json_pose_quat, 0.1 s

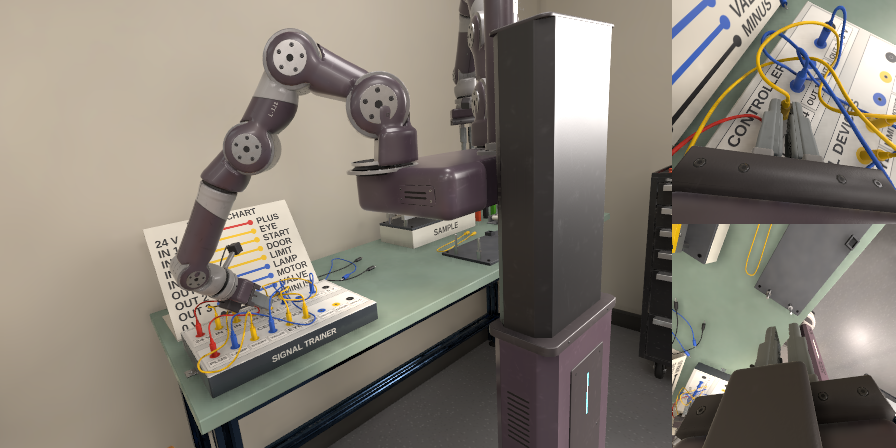R 300 -398 1180, 1 0 -100, -70 -71 0, 13. L 357 345 887, 26 -71 -66, -94 -34 0, 11. Base. Camera -433 628 1240, 82 -54 -22, -57 -81 -12
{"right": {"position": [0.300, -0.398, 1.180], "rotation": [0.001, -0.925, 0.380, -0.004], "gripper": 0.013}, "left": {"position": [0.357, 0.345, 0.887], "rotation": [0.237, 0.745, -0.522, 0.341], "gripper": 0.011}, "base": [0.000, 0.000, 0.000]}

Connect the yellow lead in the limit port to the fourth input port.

{"right": {"position": [0.304, -0.406, 1.168], "rotation": [-0.021, -0.917, 0.398, 0.001], "gripper": 0.020}, "left": {"position": [0.357, 0.346, 0.887], "gripper": 0.021}}
